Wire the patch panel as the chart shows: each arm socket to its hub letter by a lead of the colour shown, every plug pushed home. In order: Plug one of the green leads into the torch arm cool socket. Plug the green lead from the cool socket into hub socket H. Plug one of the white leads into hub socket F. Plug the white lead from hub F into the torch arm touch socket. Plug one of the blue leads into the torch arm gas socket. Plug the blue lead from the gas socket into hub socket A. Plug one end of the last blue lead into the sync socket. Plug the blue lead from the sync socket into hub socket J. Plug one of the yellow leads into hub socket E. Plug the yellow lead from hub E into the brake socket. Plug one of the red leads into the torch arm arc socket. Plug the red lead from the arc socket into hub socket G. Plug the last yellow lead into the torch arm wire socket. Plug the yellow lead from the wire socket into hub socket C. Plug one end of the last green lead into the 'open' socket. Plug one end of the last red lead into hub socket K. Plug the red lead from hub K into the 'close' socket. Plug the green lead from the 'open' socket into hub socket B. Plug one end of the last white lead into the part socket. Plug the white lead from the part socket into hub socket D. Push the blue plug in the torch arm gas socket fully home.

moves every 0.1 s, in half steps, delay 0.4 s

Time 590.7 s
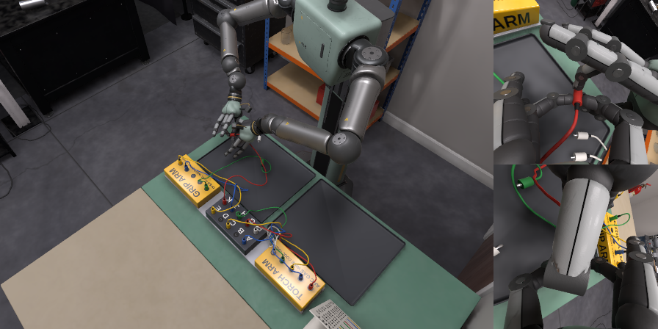C554 R475797506487559420445429457010t500484628i523583644m500512632r477577645e471747640 L477796506434568533507462592008t500516629i523419644m500490631r477417643e567717426

Rt500496500i500512491m500505499r500516490
Rt500499500i500510492m500501500r500513491
Rt500502500i500507494r500509493
hold
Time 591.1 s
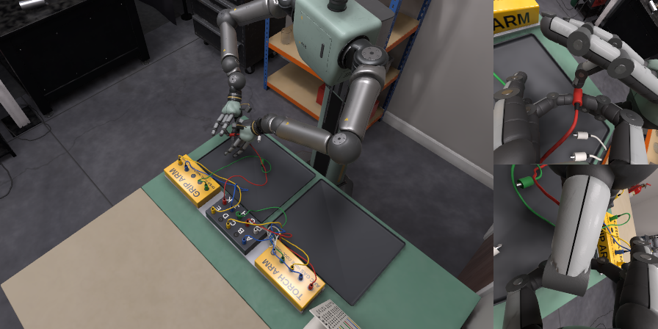C554 R475797506487559420445429457021t500479629i523591638m500518631r477587640e471747640 L477796506434568533507462592008t500516629i523420645m500490631r477421645e567717426

Ri500503498
R502500500
Rr500501499
R501498502
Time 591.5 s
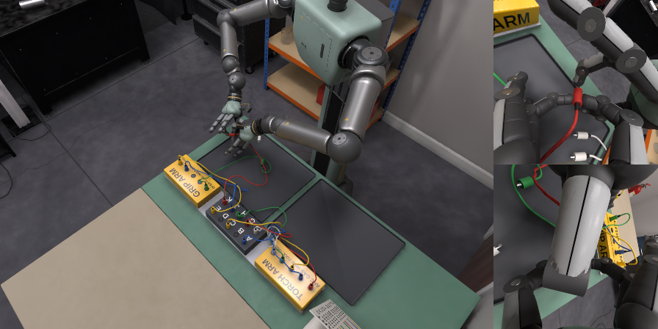C554 R475797506487559420445429457023t500479629i523601630m500519631r477601631e471747640 L477796506434568533507462592008t500516629i523421645m500490631r477422645e567717426

R502494509
R500488516 L504498501
R498480534 L513492499
R496470552e503462546 L520484494500500498500
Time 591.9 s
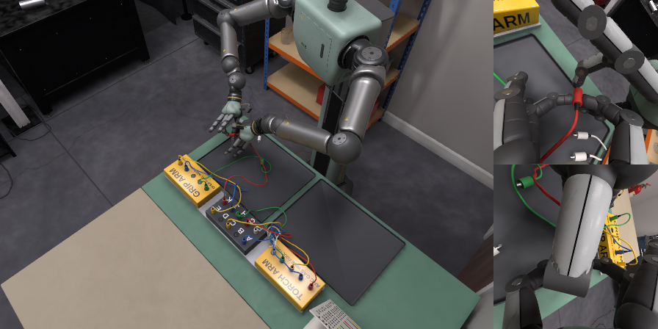C554 R475797506487559420445429457022t500479629i523603629m500519631r477602630e471747640 L477796506434568533507462592008t500516629i523421645m500490631r477422645e567717426

R485462562 L510472484508490492500
R474458566 L490462473519478482500e501462494
R473464553 L474456463530466470500e490456500
R478472540 L465452450536456463500e485452503
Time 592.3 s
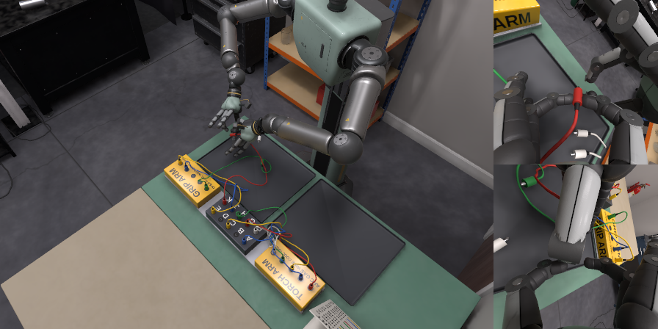C554 R474793513487559420445429457022t500479629i523603629m500519631r477602629e472742647 L479794505434568533507462592008t500516629i523421645m500490631r477422645e569715425

R489486520 L464456444536450459500
R499492506 L463456442536446459500
L462464444535444459500
L462472444533440458500
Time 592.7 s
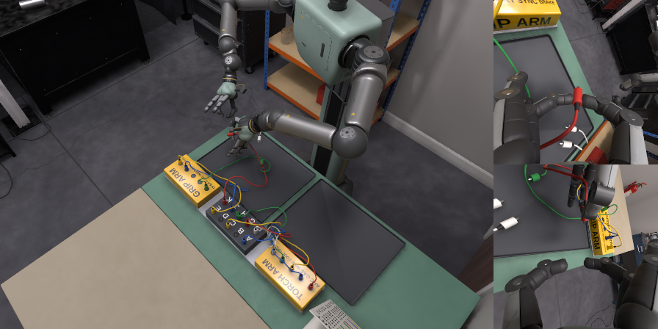C554 R469786525487559420445429457022t500479629i523603629m500519631r477602629e475732658 L474786497441574532476446581008t500516629i523421645m500490631r477422645e569707424

L460484443530438460500t500481488m500529477r500501500
R502500500 L460496443528438461500
L463504442526436461500
L463508442523436462500
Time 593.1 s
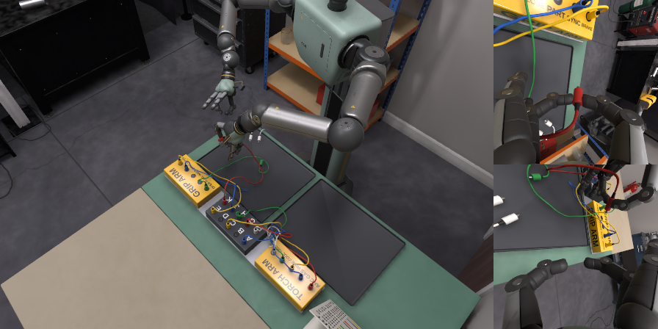C554 R468785526487559420445429457022t500479629i523603629m500519631r477602629e475731659 L466778484452583529430444544008t500516629i523421645m500490631r477422645e563701426

L462508444519434463500
L460508443517434463500
L460510443515432463500
L464516446510434465500e419492571
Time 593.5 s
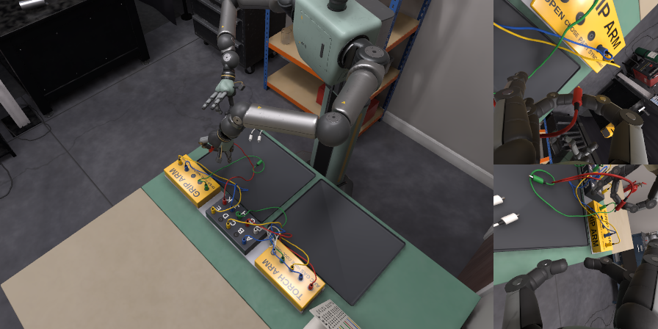C554 R468785526487559420445429457022t500479629i523603629m500519631r477602629e475731659 L457779471465590527406465493008t500516629i523421645m500490631r477423645e553701432

L475538459506450475500
L486556474501472486500
L495560485500484492500
L498540489500490498500
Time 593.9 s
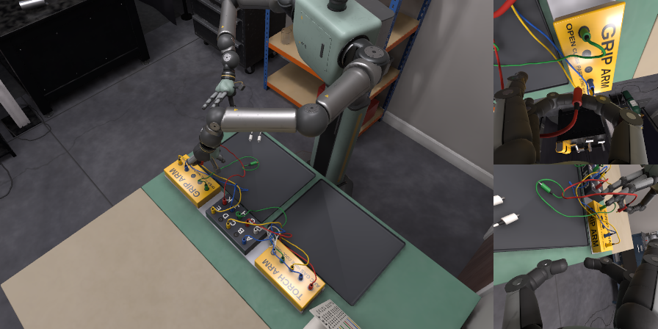C554 R468785526487559420445429457022t500479629i523603629m500519631r477602629e475732659 L448782459479595524417496444008t500516629i523421645m500490631r477423645e538700444

L501518494
L504504499
L504498501498500500500
hold
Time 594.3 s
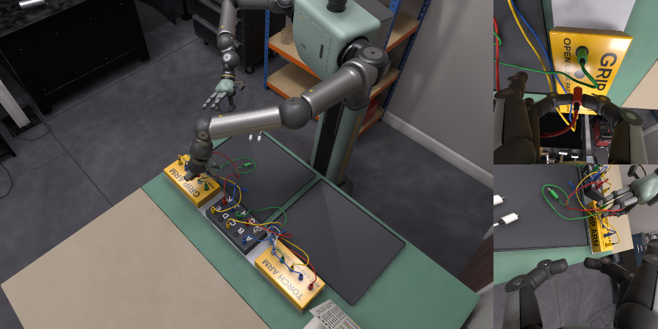C554 R468785526487559420445429457022t500479629i523603629m500519631r477602629e475732659 L446793455483596522426503432008t500516629i523421645m500490631r477423645e531705451

hold
hold
hold
hold
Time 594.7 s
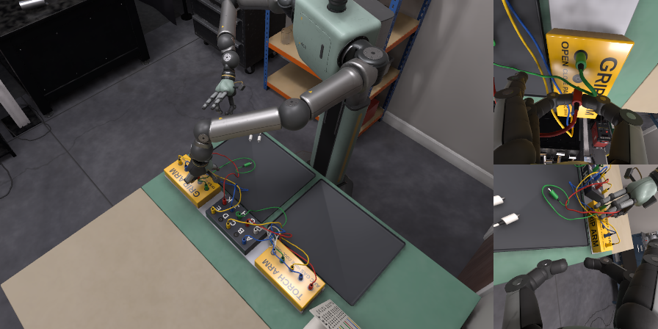C554 R468785526487559420445429457022t500479629i523603629m500519631r477602629e475732659 L445794455483596522427502431008t500516629i523421645m500490631r477423645e530707452

R504498499 L506498499
hold
hold
hold
L509506498499500494500
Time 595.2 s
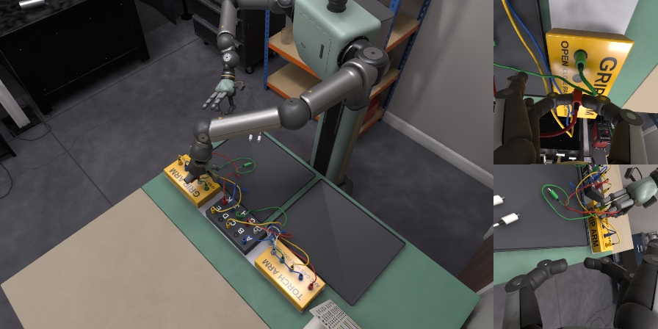C554 R468785526487559420445429457022t500479629i523603629m500519631r477602629e475732659 L446794454483596522427502431008t500516629i523421645m500490631r477423645e530707452

L511512496498500489500
L506514499
L504512501499500498500
L506510501
L505508503
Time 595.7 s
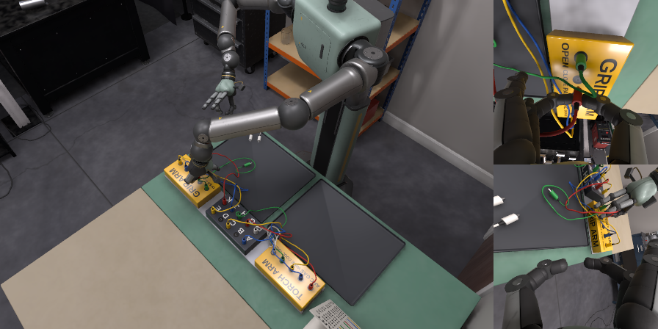C554 R468785526487559420445429457022t500479629i523603629m500519631r477602629e475732659 L446795454486597521427504431008t500516629i523421645m500490631r477423645e528708455

L506508501
L506508501
hold
hold
